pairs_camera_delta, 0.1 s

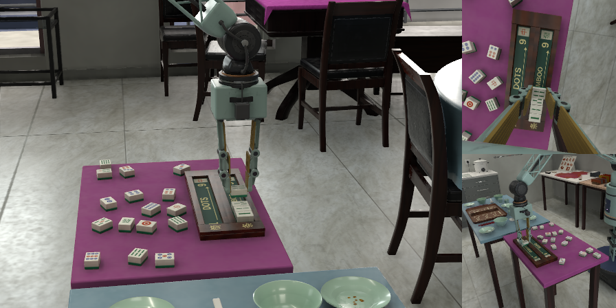R 17 63 1775, 0 94 34, 99 -5 14, 37. Base. Camera 736, 0 -94 -34

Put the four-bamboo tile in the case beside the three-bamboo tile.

position x=+0 y=+8 z=+3 grip=-10 | base forward=+0 left=+0 turn_left=+0.0
